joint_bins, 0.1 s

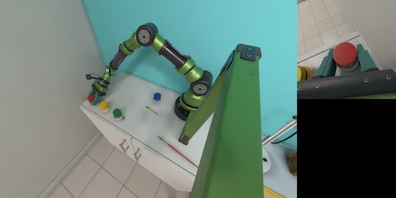R joints -5 54 8 85 61 48 44, 531 257 26, 22 75 -62, 96 -28 0, 48. Camera 19 434 542, 33 -55 -77, -86 -51 0

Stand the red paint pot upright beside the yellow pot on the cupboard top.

128 128 128 128 128 128 128 219
